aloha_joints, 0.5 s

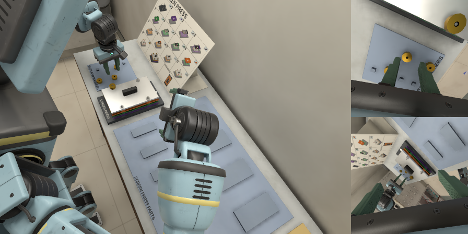R joints 132 71 -80 116 -57 69 90, 459 -225 1100, 20 66 -73, -60 -50 -62, 110. L joints 127 43 -98 114 94 -86 -18, 462 181 915, 0 0 -100, -100 -3 0, 37. Torso joints 379. Base. Camera 219 -501 1631, 39 39 -83, 81 -58 10
[2.222, 0.757, -1.706, 1.992, 1.648, -1.494, -0.317, 0.33, 2.311, 1.233, -1.389, 2.020, -0.997, 1.207, 1.568, 1.00, 0.379, 0.000, 0.000, 0.000]

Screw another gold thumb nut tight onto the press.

[2.195, 0.769, -1.718, 1.980, 1.619, -1.477, -0.175, 0.33, 2.311, 1.233, -1.389, 2.020, -0.997, 1.207, 1.568, 1.00, 0.379, 0.000, 0.000, 0.000]
